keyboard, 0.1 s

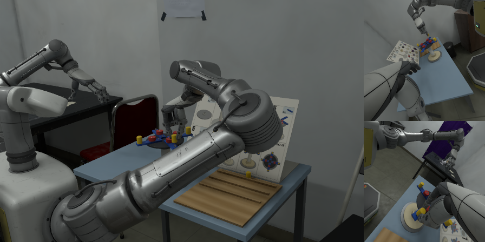R -41 405 1089, -1 100 1, -79 -1 62, 3, tips 16 38 134, 17 65 135, 7 49 68, -11 46 60. L -411 377 1430, 0 100 0, -93 0 38, 104, tips 6 35 118, 25 -136 118, 7 -137 118, -12 -138 114. Base. Camera 611, -1 31 95, 100 5 0

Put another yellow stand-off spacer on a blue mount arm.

R> f1 x3
